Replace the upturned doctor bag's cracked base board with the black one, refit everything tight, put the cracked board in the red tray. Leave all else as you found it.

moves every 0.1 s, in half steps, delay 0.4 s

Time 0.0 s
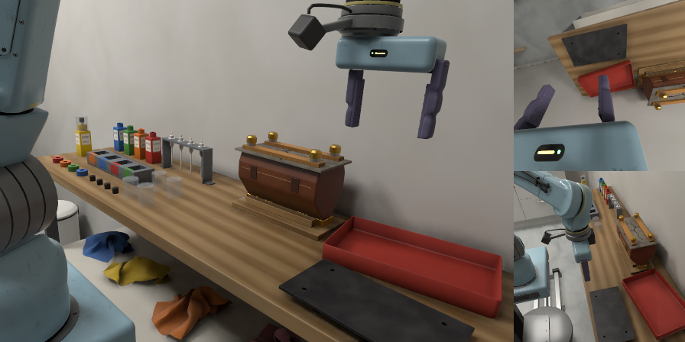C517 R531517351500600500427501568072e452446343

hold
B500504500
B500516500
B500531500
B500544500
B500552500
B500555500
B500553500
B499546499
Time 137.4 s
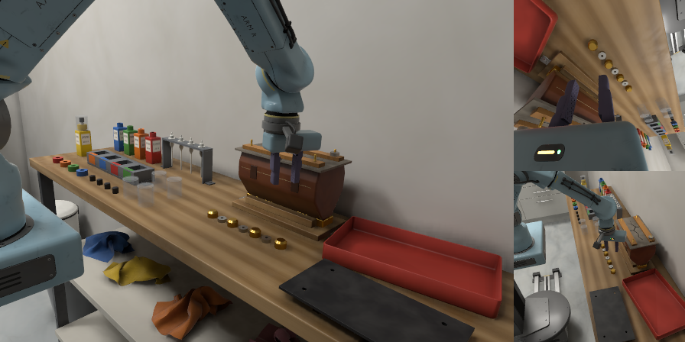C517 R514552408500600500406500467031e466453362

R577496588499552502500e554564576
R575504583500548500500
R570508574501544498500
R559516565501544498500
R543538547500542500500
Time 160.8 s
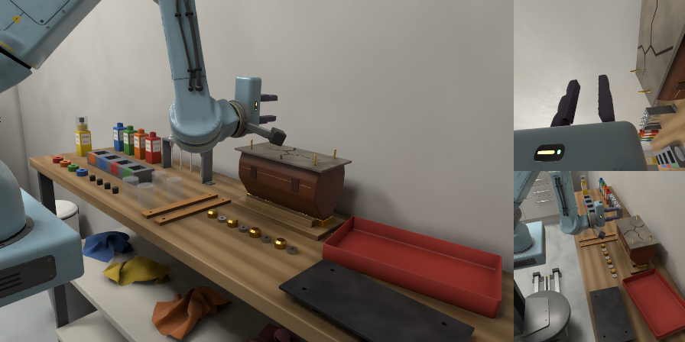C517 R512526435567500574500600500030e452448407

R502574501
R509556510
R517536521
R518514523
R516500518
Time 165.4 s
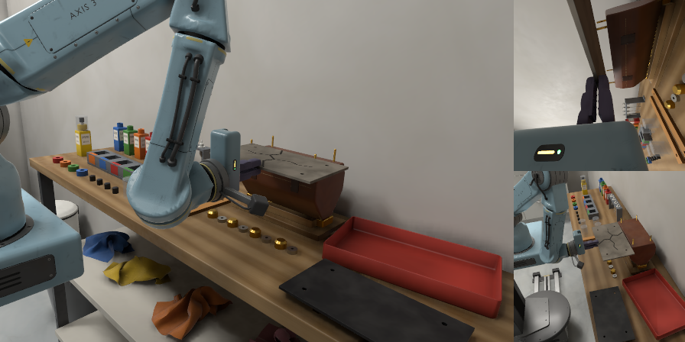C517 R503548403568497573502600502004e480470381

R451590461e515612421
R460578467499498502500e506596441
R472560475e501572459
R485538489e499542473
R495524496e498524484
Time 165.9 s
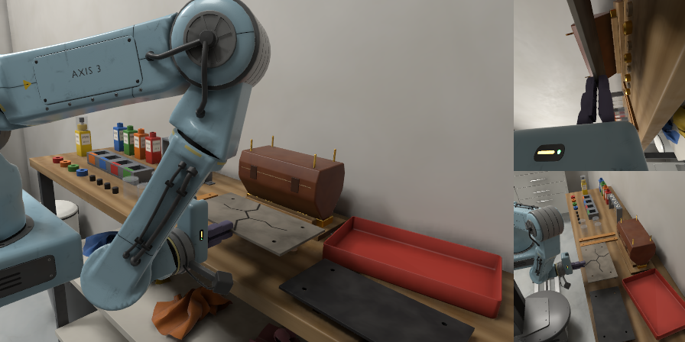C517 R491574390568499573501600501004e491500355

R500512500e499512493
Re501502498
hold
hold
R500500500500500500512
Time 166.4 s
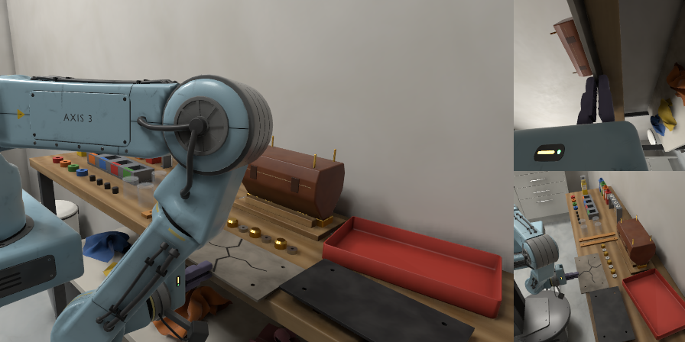C517 R485588385568500574500600500004e491518344

hold
hold
hold
hold
R493502490
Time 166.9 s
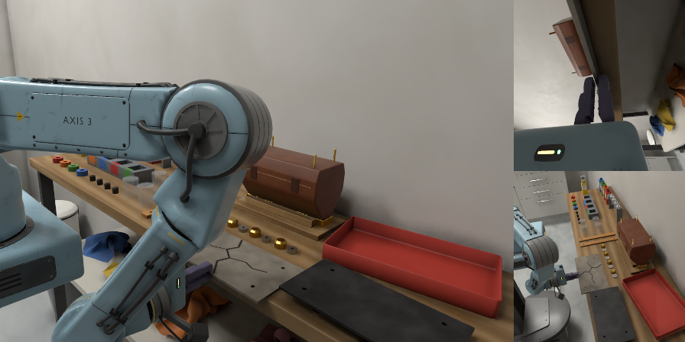C517 R485589385568500574501600500012e491518344

R486502481
R484500471
R492494468
R517484466
R544474465
R563464460
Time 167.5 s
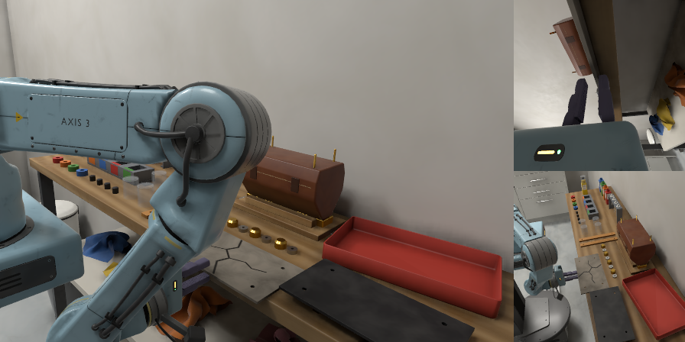C517 R483589383568500574500600500018e491519342

R574458451500502500500
R578456447
R581456446500502500500
R580456448
R582456448500502500500e487454505
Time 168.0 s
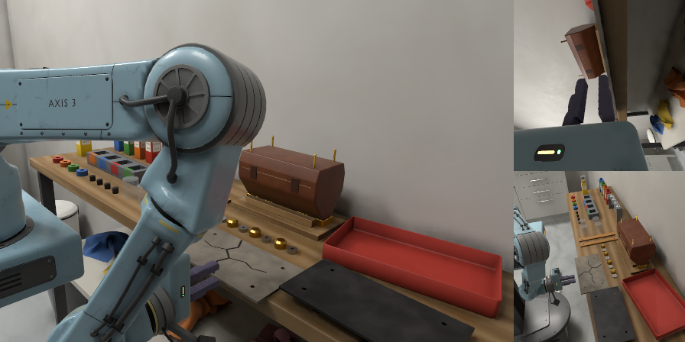C517 R488585374568500574500600500018e488509338

R580456448
R579456449500502500500
R577458449500504500500
R574460451
R557468464
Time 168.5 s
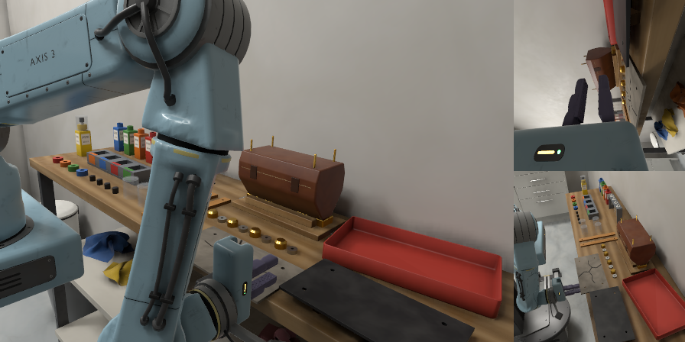C517 R512571358568500573500600500018e484492338

R539478476
R521490487
hold
hold
hold
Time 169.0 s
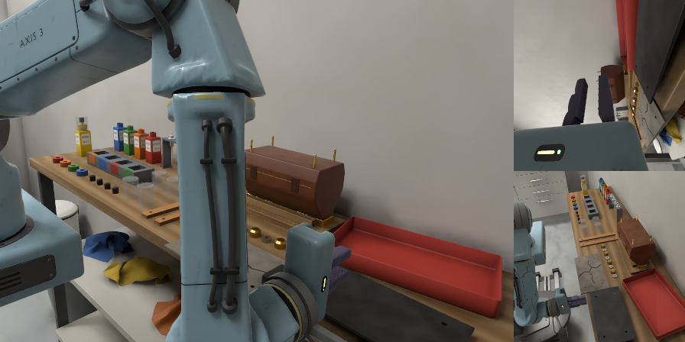C517 R530561346569500572500600500018e480485337

hold
hold
R499502502
hold
hold
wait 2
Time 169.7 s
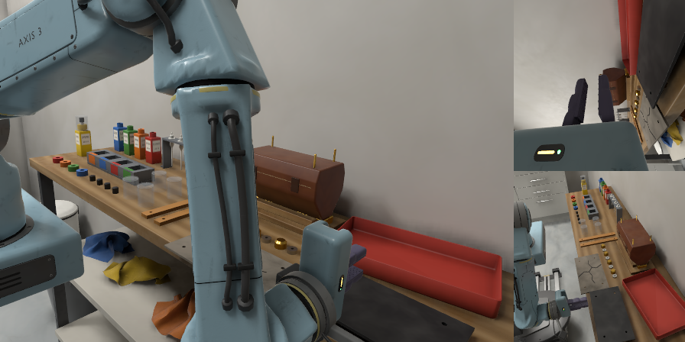C517 R534559344570500572500600500018e480485337

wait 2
R499522497
R497544497
R495564496
R493574497
R493580497e518574488
R498576499
R509558510
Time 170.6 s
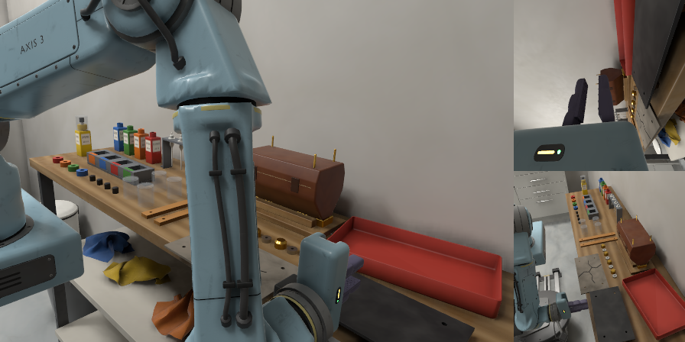C517 R534563344570500572500600500018e482489335

R516536518
R519514521
R518502519500502500500
R510496511
hold
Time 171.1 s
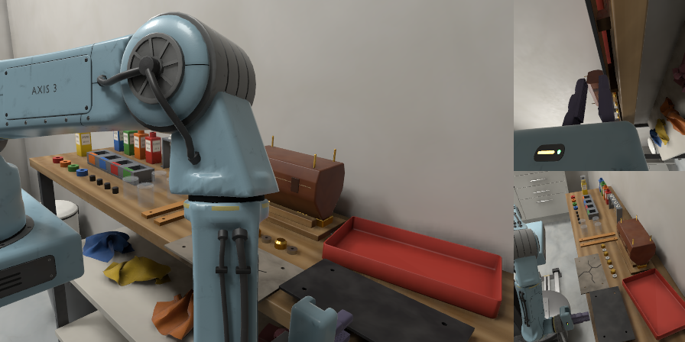C517 R533583344569500572500600500018e486506333

hold
hold
R500500500500500500482
hold
hold
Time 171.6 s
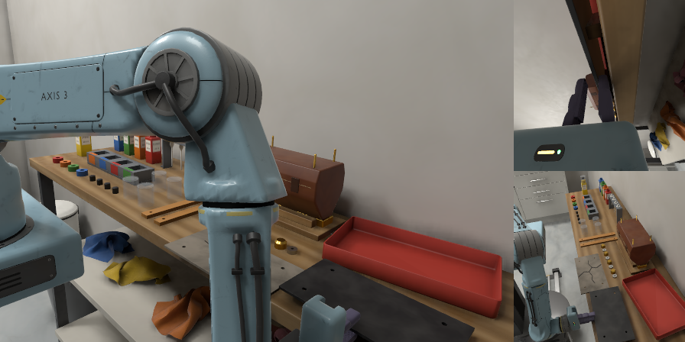C517 R537585348570500571500600500018e487508336

hold
hold
hold
R500498500
R498486505
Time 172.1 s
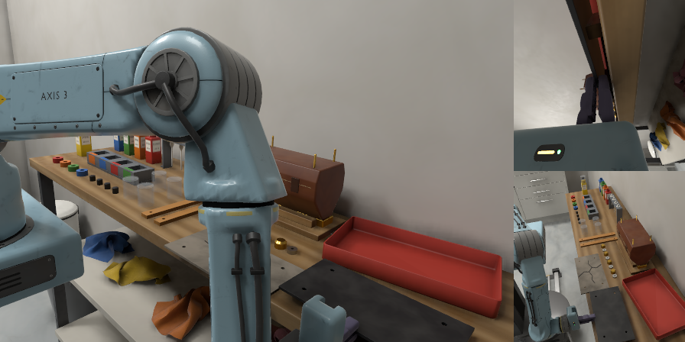C517 R537585348570500571500600500004e487508336

R494470515
R487452536501498498500
R479442554
R472434569
R470430574503498499500
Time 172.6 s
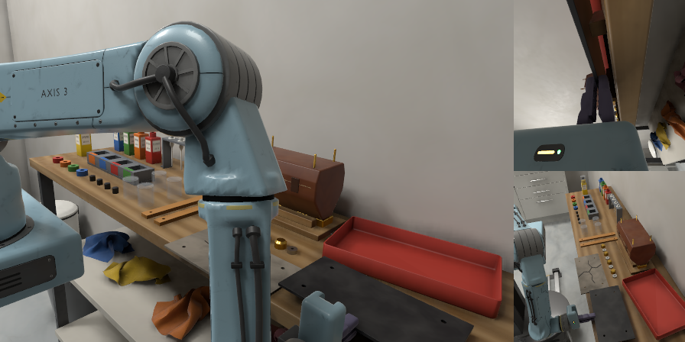C517 R537584348570500571500600500004e487507336

R470430574503498497500
R469430576e484430552
R466432579503496499500e481432557
R465436581503496499500
R465438581
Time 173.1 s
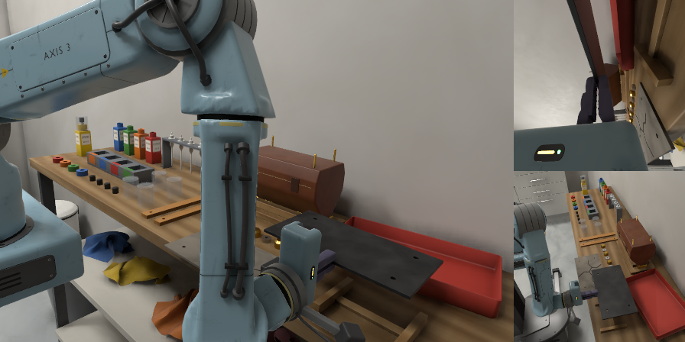C517 R530566365569499572501600501004e485489345

R467442586501496498500
R469450591
R474460594
R480470596
R486478601500498500500
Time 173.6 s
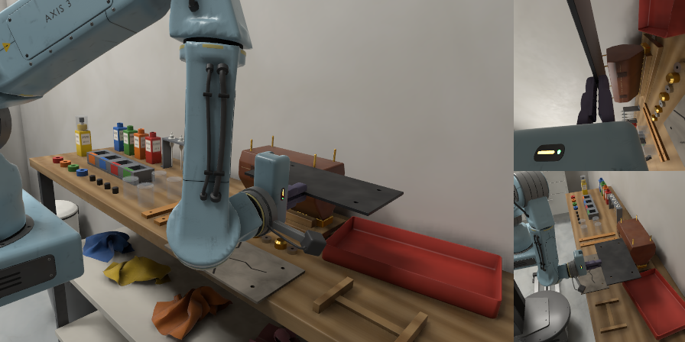C517 R521548387568497573502600502004e479471360

R490488603
R493496602499500502500
R496504599
R498508593499500502500
R498510574
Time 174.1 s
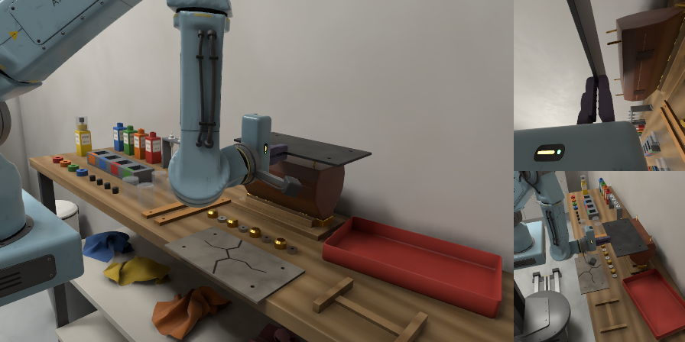C517 R516540410567498574502600502004e473460376

R498506549
R499502523500500500500
hold
hold
hold
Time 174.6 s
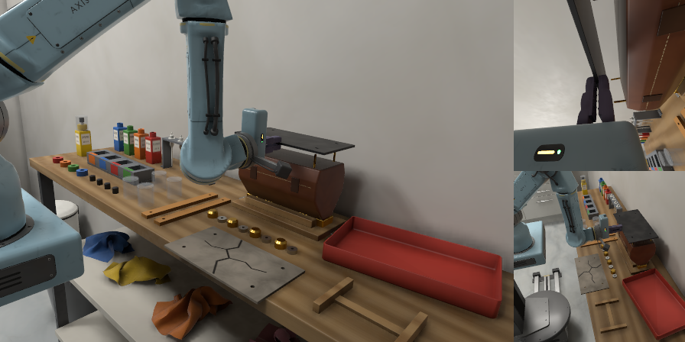C517 R515541437567500574500600500004e470460393

R500498500
hold
R500498500
hold
R500498500
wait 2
R500514500
R500526500
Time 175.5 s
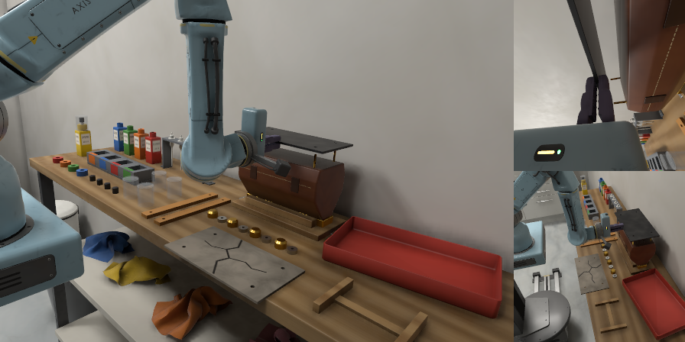C517 R515541439567500574500600500004e470460395

R503520499
R501508498
hold
hold
R500512500
R501524498
